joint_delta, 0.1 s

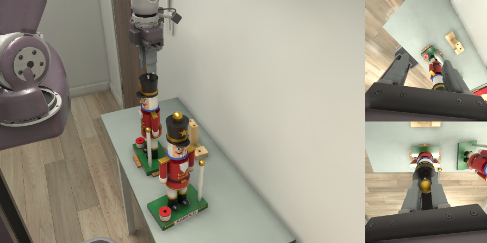R joints -31 28 6 111 0 36 -159, 383 8 362, 0 -1 -100, 18 -98 1, 23. L joints -4 22 18 103 -1 37 -136, 441 165 360, 1 1 -100, 64 -77 0, 67. Torso joints 930. Base. Camera 117 -797 780, 34 73 -59, 91 -42 1

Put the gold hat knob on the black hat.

R495502500497506499490495 L500500500500500500500500 B500500500
